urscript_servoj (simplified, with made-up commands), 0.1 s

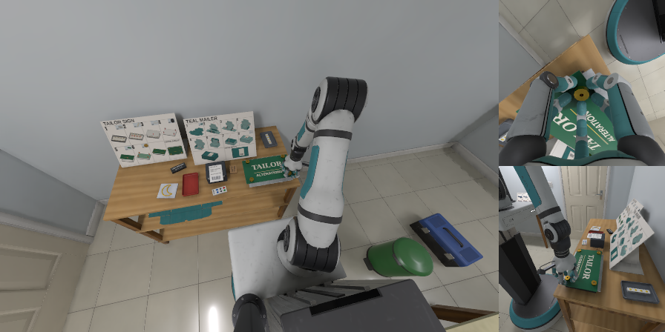R joints 22 43 114 -1 23 -112, 490 -174 870, 0 0 -100, -2 100 0, 35, tips 0 -26 147, 23 -7 146, 14 21 146, -15 20 147, -25 -8 146. Torso joints 778. Base. Head -11 55. Camera 13 171 1713, 56 -11 -82, -20 -98 0
servoj([0.3833, 0.7433, 1.9955, -0.0101, 0.3995, -1.9627])
rq_move(199)
set_thumb([0.000, -0.026, 0.147])
set_index([0.023, -0.007, 0.146])
set_middle([0.014, 0.021, 0.146])
set_ring([-0.015, 0.020, 0.147])
set_little([-0.025, -0.008, 0.146])
set_torso([0.778])
set_base([0.000, 0.000, 0.0000])
set_head([-0.2004, 0.9639])

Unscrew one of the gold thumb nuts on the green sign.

servoj([0.3824, 0.7458, 1.9919, -0.0097, 0.4043, -1.5165])
rq_move(196)
set_thumb([0.000, -0.027, 0.147])
set_index([0.025, -0.008, 0.147])
set_middle([0.016, 0.021, 0.147])
set_ring([-0.016, 0.021, 0.147])
set_little([-0.025, -0.008, 0.147])
set_base([0.000, 0.000, 0.0001])
